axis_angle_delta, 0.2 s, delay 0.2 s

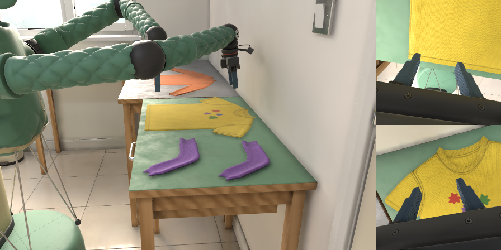R 971 108 897, 16 0 -99, 1 -100 0, 62. L 644 126 886, 0 0 -100, -3 -100 0, 61. Base. Camera 671 -1247 1220, 7 93 -35, 100 -8 0

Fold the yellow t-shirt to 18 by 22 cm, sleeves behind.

right position: 1.5 1.9 -3.8; rotation: 0.00 -1.00 0.00 2.0; gripper: 5.4
left position: -2.0 0.5 -3.1; rotation: -0.08 0.02 1.00 1.2; gripper: 5.4
base: 0.0 0.0 0.0
